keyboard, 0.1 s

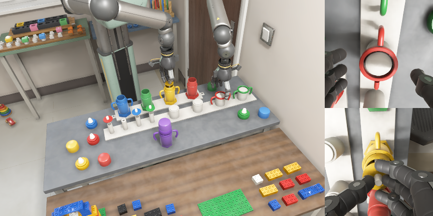R -25 775 1049, -1 100 -1, -35 0 94, 7, tips 0 -14 144, 23 4 145, 0 11 147, -23 0 145. L 244 833 1007, 0 100 0, 29 0 -96, 86, tips 0 53 145, 23 -50 147, 0 -51 147, -23 -51 147. Base. Camera 933, -5 68 73, 100 7 0

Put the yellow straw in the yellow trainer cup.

R> x7
